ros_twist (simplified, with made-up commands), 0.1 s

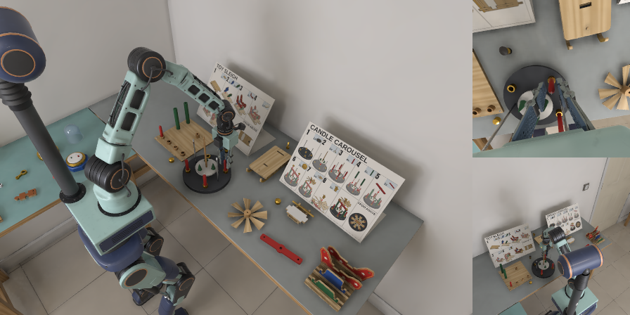R 491 -42 87, -1 0 -100, 8 -100 0, 28. Base. Camera -142 -784 1148, 47 50 -73, 73 -68 0

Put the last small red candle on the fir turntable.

twist: {linear: {x: 0.000, y: 0.001, z: 0.033}, angular: {x: 0.00, y: 0.00, z: 0.00}}
gripper: {position: 0.030}
cmd_vel: {linear: {x: 0.000, y: 0.000}, angular: {z: 0.00}}
